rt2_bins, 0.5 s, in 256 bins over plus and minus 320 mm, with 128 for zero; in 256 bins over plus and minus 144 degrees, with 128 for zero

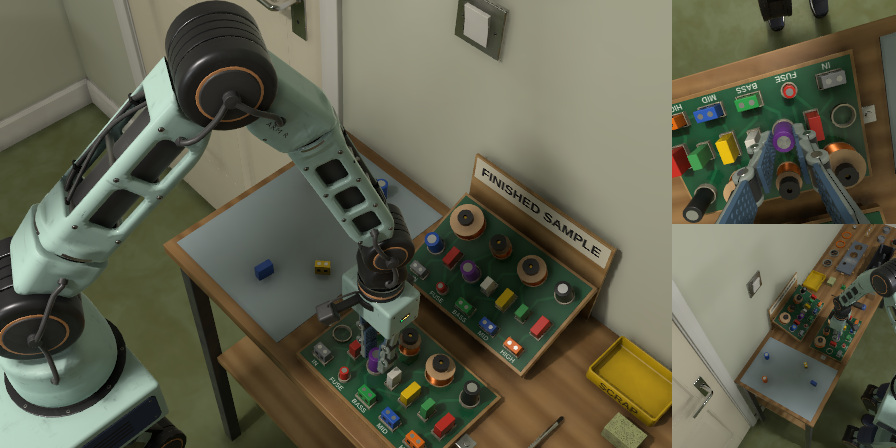R 403 -181 56, 0 0 -100, 1 100 0, 23. Base. Camera -57 -614 1131, 42 48 -77, 74 -67 -1

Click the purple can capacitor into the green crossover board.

0 128 128 128 128 128 128 193 128 128 128
